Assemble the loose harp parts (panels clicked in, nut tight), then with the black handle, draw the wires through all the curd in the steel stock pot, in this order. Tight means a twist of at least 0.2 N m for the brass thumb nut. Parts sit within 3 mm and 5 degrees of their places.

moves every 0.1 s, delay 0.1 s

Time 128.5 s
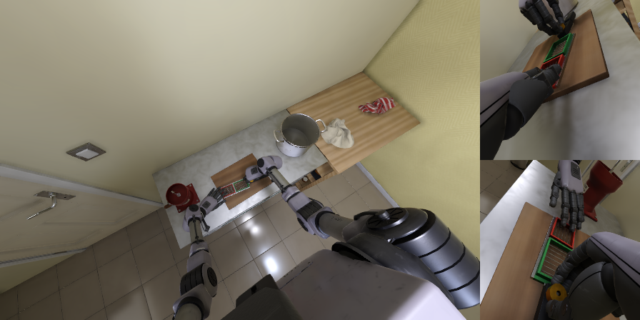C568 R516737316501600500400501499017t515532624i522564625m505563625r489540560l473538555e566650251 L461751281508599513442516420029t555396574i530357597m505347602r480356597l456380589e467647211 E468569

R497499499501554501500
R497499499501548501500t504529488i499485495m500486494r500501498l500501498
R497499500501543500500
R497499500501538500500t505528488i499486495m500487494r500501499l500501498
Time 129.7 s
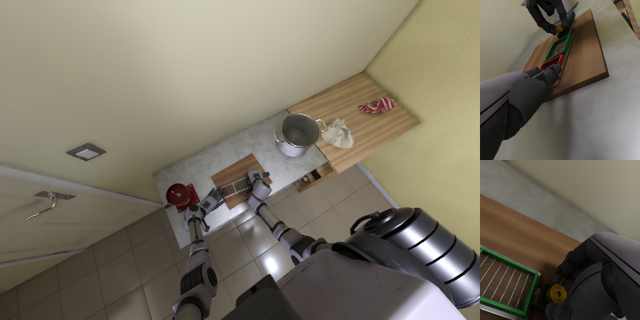C568 R516737316500600500469500595021t514529624i522565625m505565625r488541557l473539552e555649231 L461751281508599513442515420029t555396574i530357597m505347602r480356597l456380589e467647210 E468569

R499499499500470500500t500495500i500505500m500505500r500500501l500500501
R500499500500468499500t500495500m500505500r500499505l500499504
R501500500499462500500t501496500i500502500m500503500r500499505l500499505
R502500500499457500500t501499500r500499506l500499505
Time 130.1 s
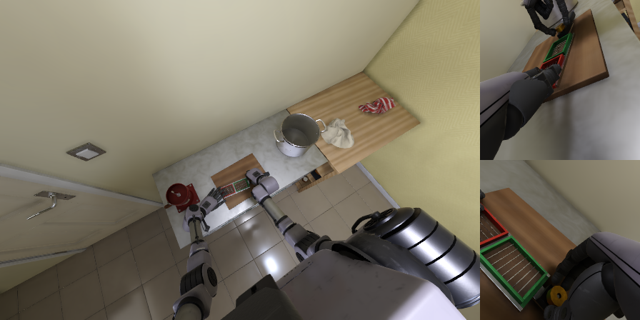C568 R515737316500600500430500572031t514524624i523570625m505570625r489541560l473538554e562650236 L461751281508599513442515420029t555396574i530357597m505347602r480356597l456380589e467647211 E468569

R503500500500452500500m500499500r500500505l500500504
R502500499500449500500t500501500
R502500500499446500500
R502500500498446500500
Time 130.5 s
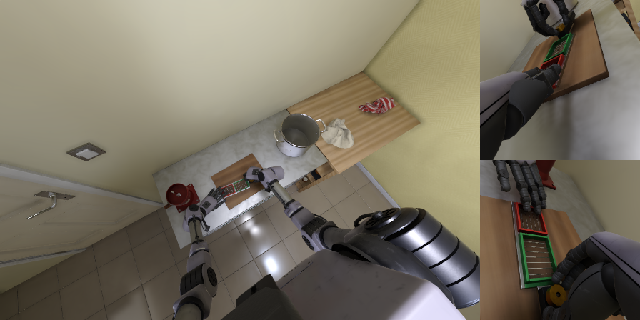C568 R516737316500600501400500500030t515524624i522569625m505569625r489540566l473538559e566650253 L461751281508599513442515420029t555396574i530357597m505347602r480356597l456380589e467647210 E468569

R501500500499445500500
R501500499499445500500
R501500499499447499500
R501500500499447498500t500499500
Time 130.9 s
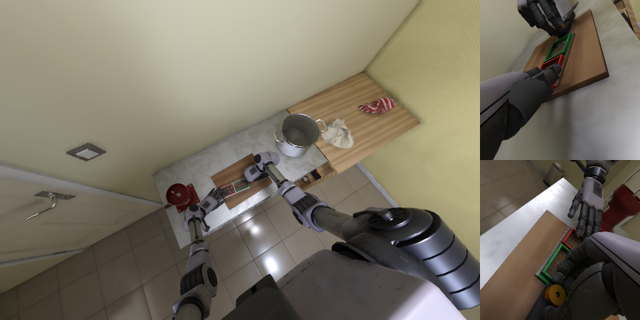C568 R516737316499600502423500436030t515524624i522569625m505569625r489540566l473538559e553646272 L461751281508599513442515420029t555396574i530357597m505347602r480356597l456380589e467647210 E468569

R501500500499453498500t500500501
R501500500499462498500t501508499i500496500m500496499r500500499l500500499
R502500499499476498500t500501500i500499500m500499500r500499500l500500501
Rt500499500l500500501
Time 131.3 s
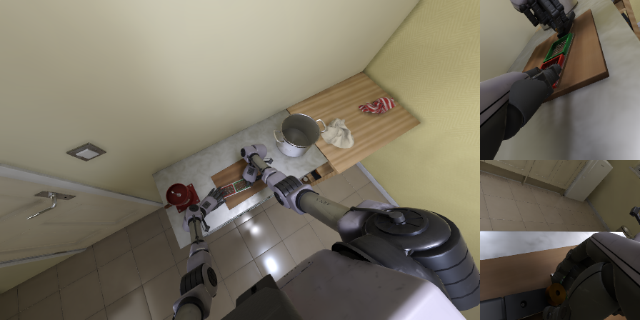C568 R516737316499600501474500403024t515528624i522567625m505567625r489540565l473538559e538638283 L461751281508599513442515420029t555396574i530357597m505347602r480356597l456380589e467647210 E468569

Rt499498500i500501500r500500501
hold
hold
Rt500503500i500496500m500496500
R500501498t500504500m500495500
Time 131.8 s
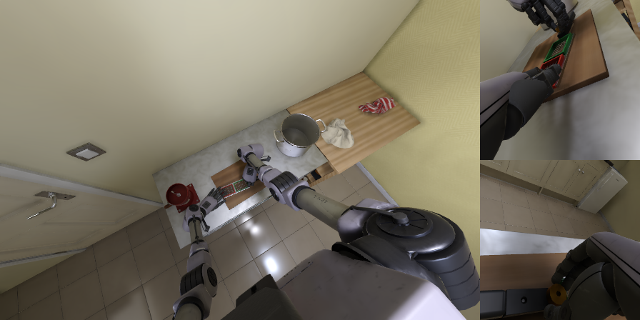C568 R516737316500600500478500402023t515527624i522566625m505566625r489540566l473538560e538638284 L461751281508599513442515420029t555396574i530357597m505347602r480356597l456380589e467647210 E468569

Ri500495500m500495500
Rt500500501i500495500m500498500
Rt501508498i500496499m500496498r500500499l500500499
Rt502521493i499491497m500491496r500500497l500500497
Rt504532486i499486494m500486493
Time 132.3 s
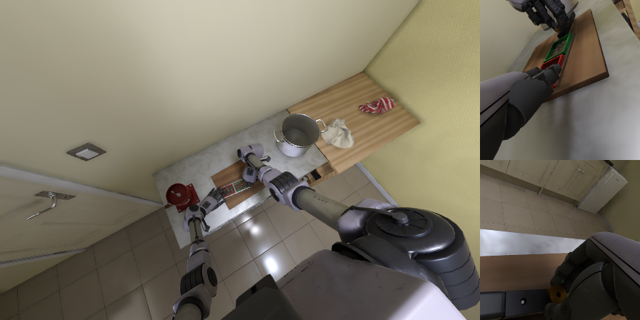C568 R516738316500600500478500402018t515530624i522563625m505563625r489540565l473538559e538638284 L461751281508599513442515420029t555396574i530357597m505347602r480356597l456380589e467647210 E468569

Ri499485494r500500497l500500497
R500500499500506500500t504531487i499483494m500484493r500500497
R500499499500515500500r500500497l500500498
R500499499500529500500r500500497l500500498
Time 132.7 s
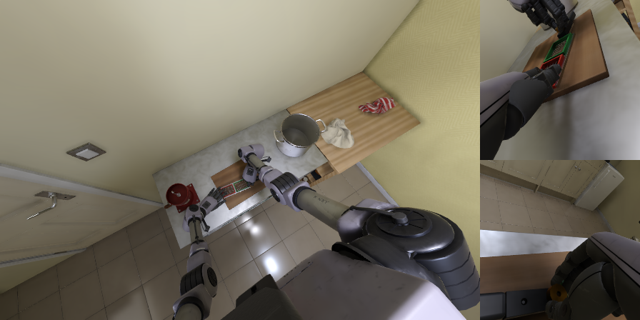C568 R516737316500600500464500407017t515531624i522563625m505562625r489540560l473538555e541640282 L461751281508599513442515420029t555396574i530357597m505347602r480356597l456380589e467647210 E468569

R500499499500542501500
R501499498500552501500t504530487i499484494m500486493r500501497l500501498
R501500498500556501500
R500500499500559500500t504529488i499485495m500486494r500501498l500501498
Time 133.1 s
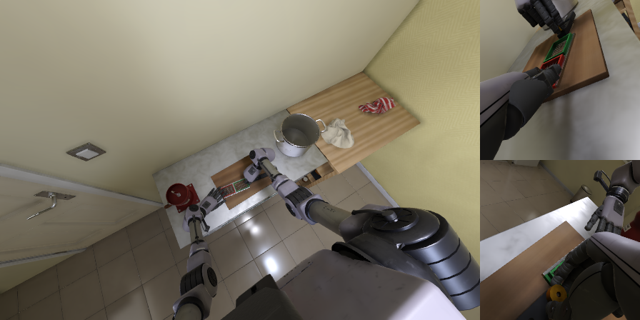C568 R516738316500600500410500457017t514531624i522563625m505563625r488541557l473539553e558648267 L461751281508599513442515420029t555396574i530357597m505347602r480356597l456380589e467647210 E468569

R500499499500559500500
R500499499501559501500r500501499l500501498
R499499499501559501500t505528489i499485495
R498499500501553500500t505527490i499486495m500486494r500501499l500501499
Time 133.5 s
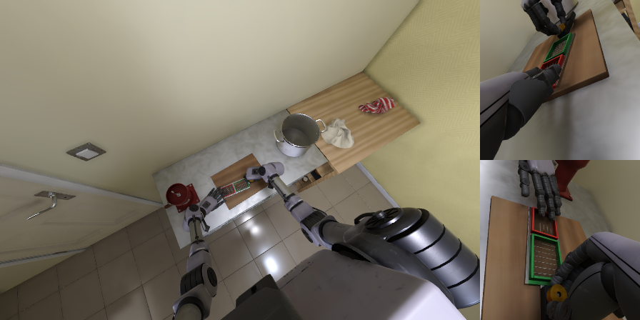C568 R516737315500600499404500529017t514531624i522563625m505563625r488542556l472540551e566650246 L461751281508599513442515420029t555396574i530357597m505347602r480356597l456380589e467647211 E468569

R498499500501547500500t505526490
R498499500501542499500m500487494
R498500500501537499500t504526490i499487495m500488495
R499500500502533499500
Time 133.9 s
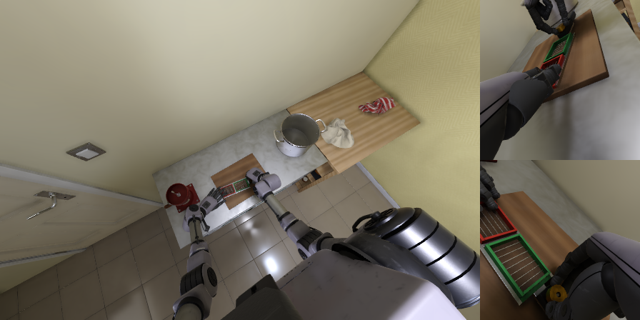C568 R516738316500600499440501580017t514530624i522562625m505562625r488543556l472540551e559650233 L461751281508599513442515420029t555396574i530357597m505347602r480356597l456380589e467647211 E468569

R499500499501532500500
R499500499501529500500t502513496i499493498m500494498
R500500500501525500500t501500500i500499500m500499500
R500500500501512499500t500499500i500501500m500500499
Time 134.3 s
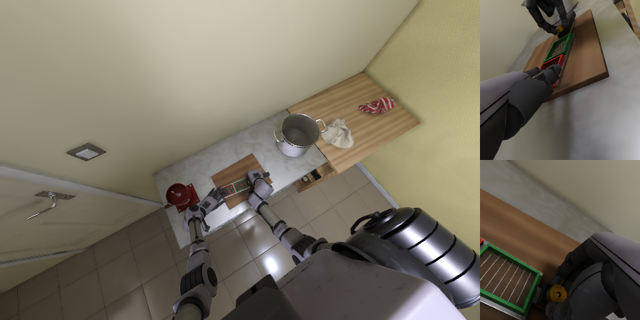C568 R515737316499600500478500598019t514529624i522563625m505563625r488543556l472540551e554649230 L461751281508599513442515420029t555396574i530357597m505347602r480356597l456380589e467647210 E468569

R499500499500492500500m500501500
R499500499500476500500t501500500i500501500
R500500499500470500500i500501500m500501500 Lm499522518
R500499499500469500500t500496500i500505500m500504500r500500501 Lm499522518
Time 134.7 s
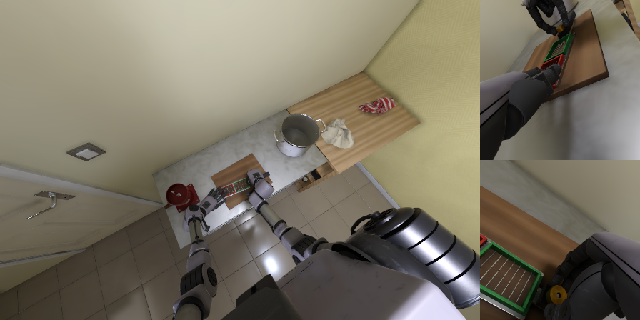C568 R515737316500600500450500587023t515527624i522565625m505565625r488543556l472540551e556649231 L461751281508599513442515420029t555396574i530357597m505347602r480356597l456380589e467647210 E468569

R500499499500469500500t500495500m500505500r500498505l500499504 Lm499522518
R501500500500464500500t500497500r500497506l501497505 Lm499522518
R502500500500457500500m500501500r500498506l501498506 Lm499522518
R502500500499453500500t500501500r500500505l500499505 Lm499522518
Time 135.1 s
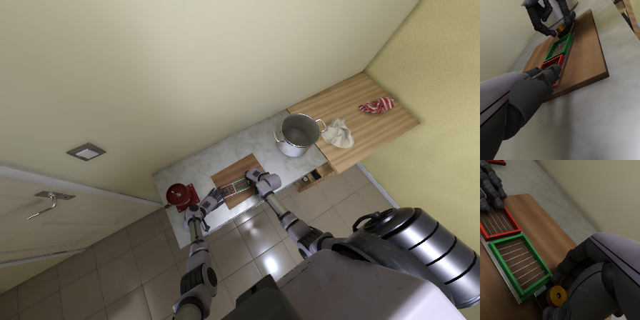C568 R516737316500600501416500555031t515523624i522569625m505569626r489540562l473538556e564650239 L461751281508599513442516420029t555396574i530357597m505347602r480356597l456380588e467647210 E468569

R502500500499449500500r500500504 Lm499522518
R502500500499447500500l500500502 Lm499522518
R502500500499446500500
R501500500499445500500 Lm499521518
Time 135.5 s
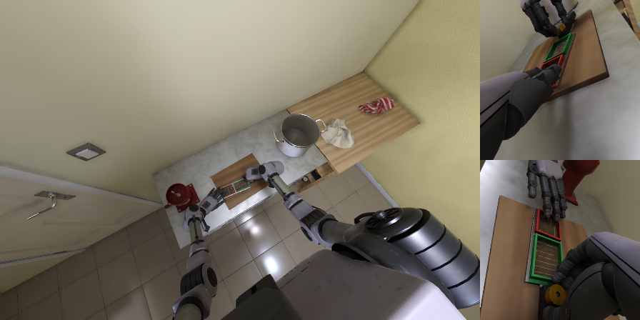C568 R516737316500600501404500472030t515524624i522569625m505569625r489540566l473538559e564650257 L461751281508599513442516420029t555396574i530357597m505347602r480356597l456380588e467647210 E468569

R501500499499446499500 Lm499521518
R501500499499446499500 Lm499521518
R501500500499446499500m500499500
R501500500499453499500t500502500i500499500
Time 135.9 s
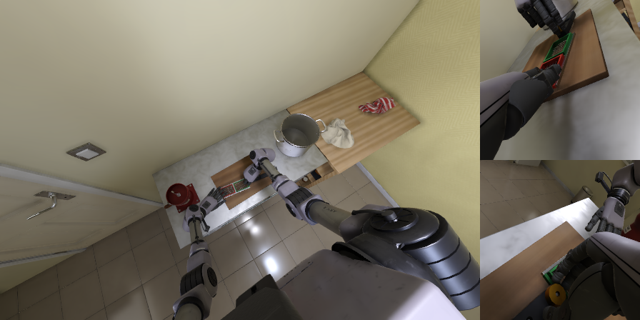C568 R516738316499600501443500418030t515524624i522569625m505569625r489540566l473538559e549644276 L461751281508599513442515420029t555396574i530357597m505346602r480356597l456380588e467647210 E468569

R501500499499461498500t501509498i500496499m500496498r500500499l500500499 Lm499522519
R502500499499474498500t500503500i500499500m500498500r500500501l500500501 Lm499522519
R501500499t500499500m500500501r500500501l500500501 Lm499522519
Rt499497501m500501501
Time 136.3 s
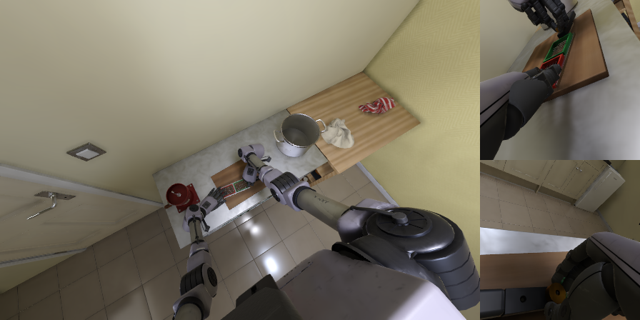C568 R516738316499600500478500402025t515527624i522568625m505567626r489540566l473538560e538638284 L461751281508599513442515420029t555396574i530357597m505347602r480356597l456380588e467647210 E468569

Rm500501500 Lm499522518
Rm500499499 Lm499522518
Rt500504500i500496500m500495500 Lm499522518
Rt500506500i500495500
R500500498t500506500i500495500m500495500 Lm499521518
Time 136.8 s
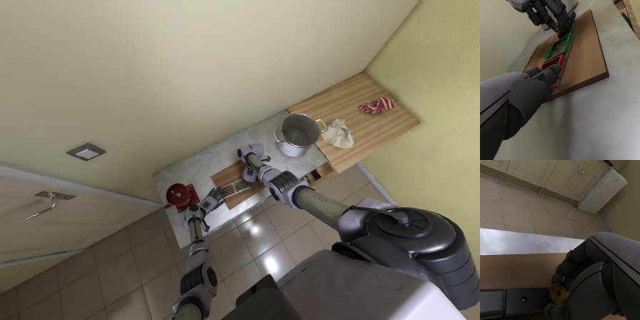C568 R516738316500600500478500402021t515529625i522565626m505564626r489540566l473538560e538638284 L461751281508599513442516420029t555396574i530357597m505347602r480356597l456380588e467647210 E468569

Rt500502499i500499499m500498499l500500499 Lm499521518
Rt502515496i499493498m500493497r500500498l500500498 Lm499521518
Rt503527490i499488496m500488494r500500497l500500497
Rt504533486i499485495m500485493r500500497 Lm499522518
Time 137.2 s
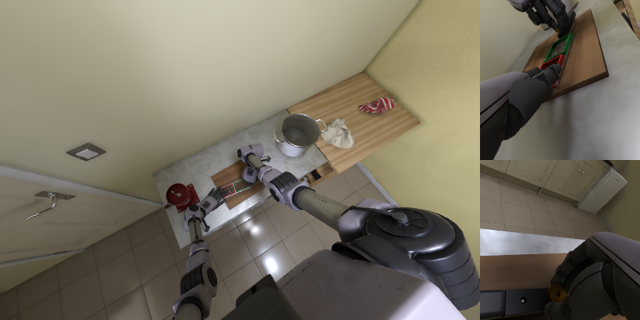C568 R516738316500600500478500402017t515531624i522564625m505563625r489540564l473538558e538638284 L461751281508599513442515420029t555396574i530357597m505347602r480356597l456380588e467647210 E468569

Ri499485495r500500497l500500498 Lm499522518l500501500
R500500499500505500500t504533486i499483494m500484493r500500497l500500498 Lm499522518
R500500499500514500500r500500497l500500498 Lm499521518l499497497
R500500499500528500500t504532486r500500497l500500498 Lm499521518
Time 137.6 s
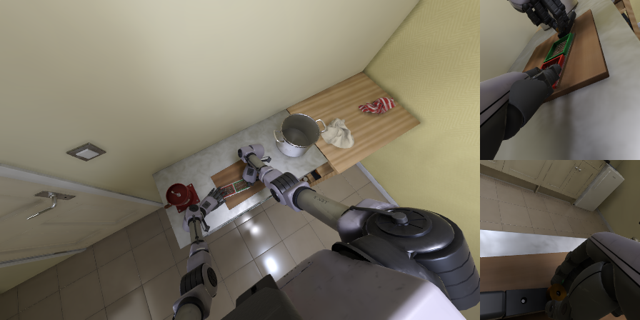C568 R516738316500600500469500405017t514531624i522563625m505562625r489540561l473538555e540640282 L461751281508599513442516420029t555396574i530357597m505347602r480356597l457382590e467647210 E468569

R500499499500542500500t504530487i499485495m500485493r500501497l500500498 Lm499521518
R500499498500551500500t504528488i499486495m500486494r500501497l500501498 Lm499521518
R500500499500554501500t504527489m500487494l500501498 Lm499521518l500501500
R500500499500558501500t504526490i499487496m500487495r500501498l500501498 Lm499521518
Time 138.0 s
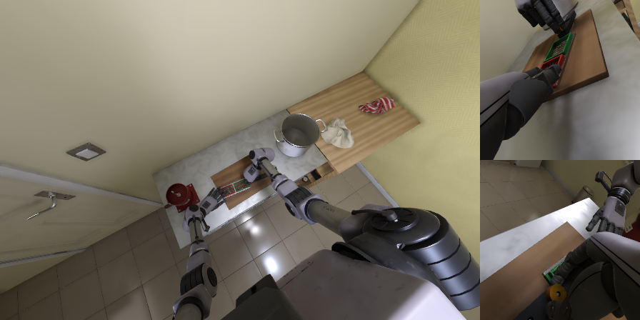C568 R516738316500600500411500455017t514531624i522563625m505563625r488541557l473539552e557648267 L461751281508599513442515420029t555396574i530357597m505346602r480356597l456380589e467647210 E468569

R500499499501558501500i499488496 Lm499521518
R499499499501559500500m500488495r500502499l500501499 Ll499497496
R498500499501558500500t504525491 Lm499522518
R498499500501554501500t504524491l500501499 Lm499522518
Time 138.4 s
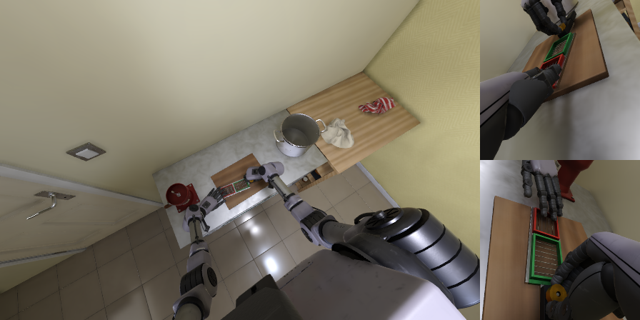C568 R516738315501600499404501529017t514531624i522563625m505563625r488543556l472539551e566650246 L461751281508599513443515420029t555396574i530357597m505347602r480356597l456381589e467647210 E468569

R497499499501546500500 Lm499522518
R497500500501541499500 Lm499521518
R497500500501537499500 Lm499521518
R498500500501533500500 Lm499521518
